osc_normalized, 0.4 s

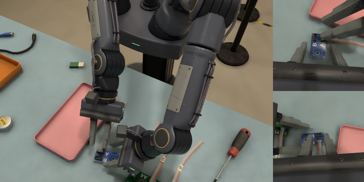R 613 218 64, 63 23 -74, 35 -94 0, 25. L 614 260 36, 25 -66 -71, -94 -35 0, 53. Camera 827 485 719, -51 -33 -79, -54 84 0

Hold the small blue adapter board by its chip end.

[0.027, 0.011, -0.098, 0.004, -0.008, -0.013, 0.53, 0.007, -0.007, -0.116, 0.000, 0.001, -0.007, 0.03]
